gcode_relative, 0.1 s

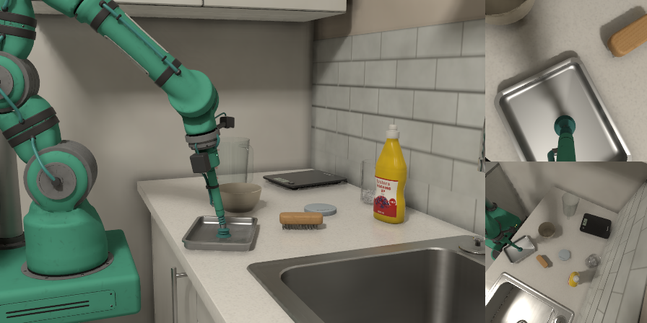R 375 -28 -2, 21 4 -98, 72 -68 13, 0. Camera 80 -1001 345, 32 93 -18, 95 -32 0

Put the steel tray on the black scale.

G91 G1 X0.7 Y0.3 Z12.9
